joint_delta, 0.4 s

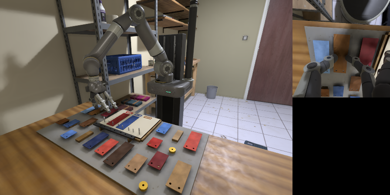R joints 37 25 8 111 -18 51 -130, 492 -248 47, 0 0 -100, -1 100 0, 22, tips 0 -23 176, 30 124 157, 0 22 179, -30 124 157. Torso joints 663. Base. Camera 1014 457 408, -79 -51 -35, -53 85 -3

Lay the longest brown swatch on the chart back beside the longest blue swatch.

R493468504500493536499484t500501499i500497501m500495498r500497502 B500500500
